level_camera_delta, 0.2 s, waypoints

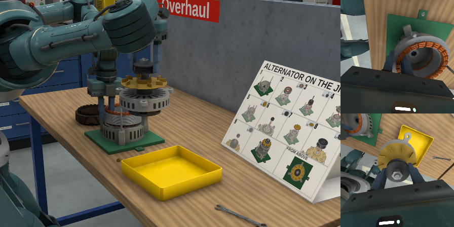R -66 251 1160, -1 100 0, 92 0 -38, 57. L -202 459 1372, -3 100 -2, 89 4 45, 19. Base. Camera 547, 0 31 95, 100 -1 0

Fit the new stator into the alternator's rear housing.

R498490500500500500491 L500502500502500497481 B500500500
